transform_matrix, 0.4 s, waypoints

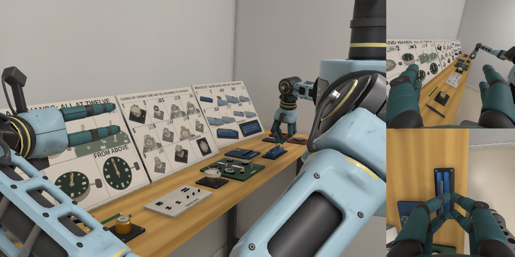R 217 -728 72, 9 -20 -98, -95 28 -14, 0, tips 19 -6 131, 19 7 131, -19 7 131, -19 -6 131. L 507 192 280, 10 -99 -7, -97 -11 22, 112, tips 19 66 131, 19 -66 131, -19 -66 131, -19 66 131. Base. Camera 152 664 397, 29 -93 -21, -95 -30 1
right matrix: -0.302 -0.949 0.086 0.217 -0.938 0.280 -0.204 -0.728 0.170 -0.143 -0.975 0.072; gripper: 0.000; thumb: 0.019 -0.006 0.131; index: 0.019 0.007 0.131; middle: -0.019 0.007 0.131; ring: -0.019 -0.006 0.131
left matrix: 0.222 -0.970 0.098 0.507 -0.049 -0.111 -0.993 0.192 0.974 0.216 -0.072 0.280; gripper: 0.112; thumb: 0.019 0.066 0.131; index: 0.019 -0.066 0.131; middle: -0.019 -0.066 0.131; ring: -0.019 0.066 0.131
base: 0.000 0.000 0.000

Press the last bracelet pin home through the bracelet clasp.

right matrix: -0.334 -0.903 0.270 0.225 -0.929 0.266 -0.257 -0.753 0.160 -0.337 -0.928 0.072; thumb: 0.019 -0.002 0.130; index: 0.019 0.002 0.129; middle: -0.019 0.002 0.128; ring: -0.019 -0.001 0.128
left matrix: 0.223 -0.970 0.092 0.507 -0.050 -0.106 -0.993 0.192 0.974 0.217 -0.072 0.280
